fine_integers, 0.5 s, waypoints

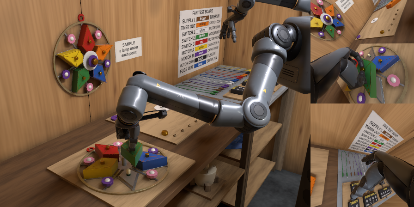R 604 54 343, 0 0 -100, 100 0 0, 96, tips 17 -13 122, 29 106 123, 6 107 125, -18 107 121. L 48 715 114, 5 0 -100, -100 1 -5, 2, tips 17 -32 107, 25 -56 109, 6 -45 63, -14 -43 56. Base. Camera -774 895 586, 89 -28 -36, -30 -95 0
60434,5363,34307,-22209,-22217,-3,9600,1685,-1270,12194,2906,10596,12349,560,10700,12461,-1797,10679,12108,4756,71541,11379,-21893,22083,-500,189,1673,-3207,10739,2478,-5618,10861,560,-4475,6320,-1357,-4292,5607,0,0,0

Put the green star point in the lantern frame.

60452,5350,34298,-22210,-22224,-1,9600,1682,-1267,12195,2905,10594,12350,560,10697,12462,-1797,10676,12109,2482,73350,8677,-22525,21460,-403,0,1806,-3727,10590,2479,-5039,10497,560,-4478,6311,-1347,-4299,5596,-1,10,-1
